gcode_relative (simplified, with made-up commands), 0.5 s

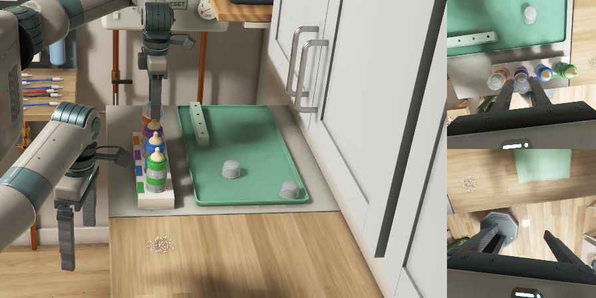R 375 -281 183, 0 0 -100, 0 -100 0, 128. L 402 309 175, 0 0 -100, 29 -96 0, 45. Base. Camera 715 -1343 1052, -6 86 -51, 99 12 8

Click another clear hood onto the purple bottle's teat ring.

T2 G91 G1 X-1.0 Y-0.2 Z-36.0 A0.0 B0.0 C0.0 S34.7
